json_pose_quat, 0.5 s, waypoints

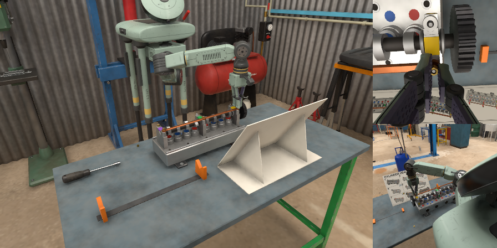R 743 74 185, 0 0 -100, 7 100 0, 6. Base. Camera 1552 -669 652, -77 44 -47, 51 86 -3
{"arm": {"position": [0.743, 0.074, 0.185], "rotation": [0.001, 0.035, 0.999, 0.000], "gripper": 0.006}, "base": [0.000, 0.000, 0.000]}

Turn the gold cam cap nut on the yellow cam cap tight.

{"arm": {"position": [0.744, 0.073, 0.184], "rotation": [0.003, 0.524, 0.852, -0.001], "gripper": 0.005}}
